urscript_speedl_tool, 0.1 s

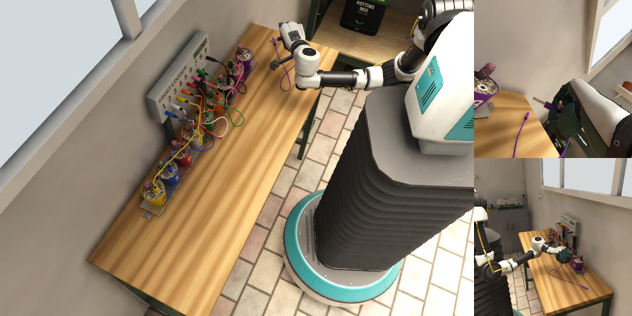R 162 937 1057, -6 75 66, -28 -65 71, 1, tips 18 35 106, 18 57 108, 7 45 62, -10 43 55, -22 42 50. Base. Camera 1064, -1 86 51, 100 1 0

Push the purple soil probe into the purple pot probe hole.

speedl(in_tool([0.014, 0.001, -0.068, -0.33, -0.09, -0.95]), a=5)
rq_move(255)
set_thumb([0.000, 0.000, 0.000])
set_index([0.000, 0.000, 0.000])
set_middle([0.000, 0.000, 0.000])
set_ring([0.000, 0.000, 0.000])
set_little([0.000, 0.000, 0.000])
set_base([0.000, 0.000, 0.00])
